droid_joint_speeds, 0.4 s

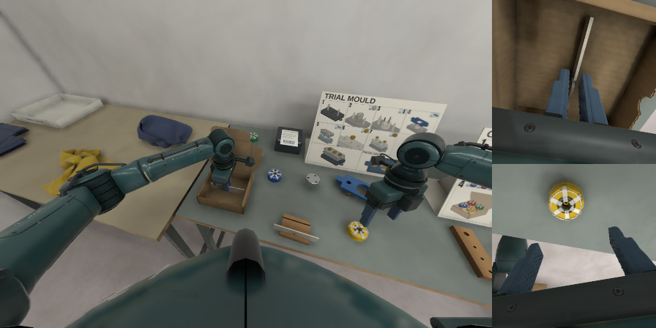R joints 78 80 -90 120 88 -92 27, 315 -362 112, -22 -5 -98, 22 -97 0, 80. L joints 61 21 -74 85 63 -92 -44, 478 69 35, 0 0 -100, -97 25 -1, 13. Torso joints 405. Base. Head 0 46. Camera 110 0 534, 70 0 -72, 0 -100 0

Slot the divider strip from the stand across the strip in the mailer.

[0.00, 0.00, 0.00, 0.00, 0.00, 0.00, 0.00, 0.27, 0.03, 0.01, 0.02, 0.04, 0.03, -0.05, 0.02, 0.83, 0.000, 0.000, 0.000, 0.000, 0.00, 0.00]
